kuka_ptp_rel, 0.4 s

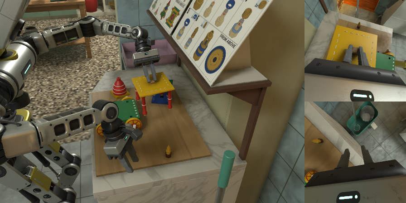R joints 120 65 -124 105 -98 71 65, 486 -363 146, 31 -14 -94, -42 -91 0, 36. L joints 99 25 -95 65 -53 57 -49, 594 18 231, 17 -68 -72, -98 -19 -6, 18. Torso joints 390. Base. Camera 491 -916 775, 9 81 -58, 99 -12 -1

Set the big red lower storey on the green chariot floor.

R: PTP_REL {A1 -0.01, A2 0.05, A3 -0.01, A4 0.01, A5 -0.02, A6 -0.03, A7 -0.02}
L: PTP_REL {A1 3.39, A2 12.09, A3 -0.80, A4 26.04, A5 -3.04, A6 -5.60, A7 11.86}
L: GRIP(7.6)
